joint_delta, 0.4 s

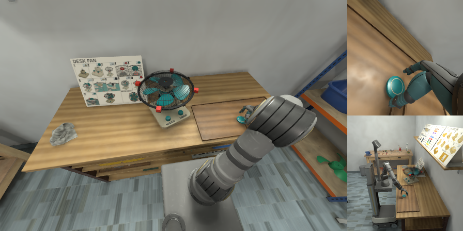R joints 56 17 -2 112 50 33 -82, 363 -331 47, 0 0 -100, 97 -26 0, 73, tips 13 -3 104, 20 81 107, 6 85 105. Torso joints 492. Base. Head -9 53. Camera 13 147 607, 60 -9 -79, -15 -99 0

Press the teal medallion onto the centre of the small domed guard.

R515526517513544472445496t500503501i500504499m500496500
